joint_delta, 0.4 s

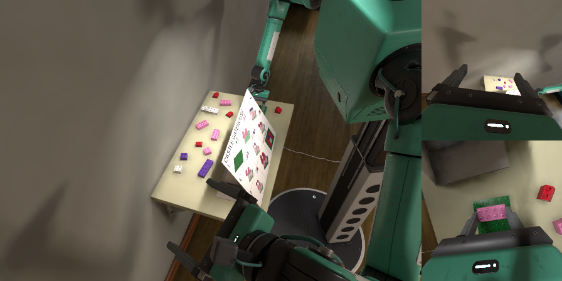R joints 20 75 -90 99 -116 12 -34, 262 -437 36, 14 31 -94, 91 -42 0, 63. L joints 20 42 29 114 -87 88 -7, 537 420 636, 65 -68 -34, -61 -73 30, 110. Torso joints 915. Base. Camera 491 637 1065, 1 -66 -75, -99 7 -8

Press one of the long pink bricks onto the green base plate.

R497491503492495501504488 B500500500
